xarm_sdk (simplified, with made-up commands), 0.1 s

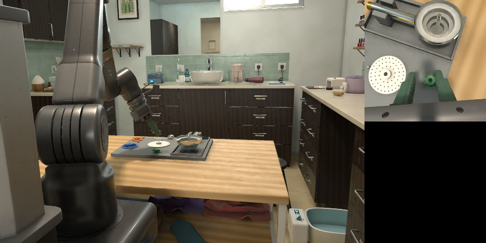R 605 20 91, 21 -44 -87, -89 -45 1, 32. Base. Camera -459 -353 360, 95 24 -20, 24 -97 -2
arm.set_servo_cartesian([605.1, 20.2, 90.9, 179.5, -29.3, -63.0])
arm.set_gripper_position(247)
base.move(0.0, 0.0, 0.0)

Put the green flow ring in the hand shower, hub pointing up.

arm.set_servo_cartesian([604.7, 20.3, 86.2, 179.6, -29.3, -63.0])
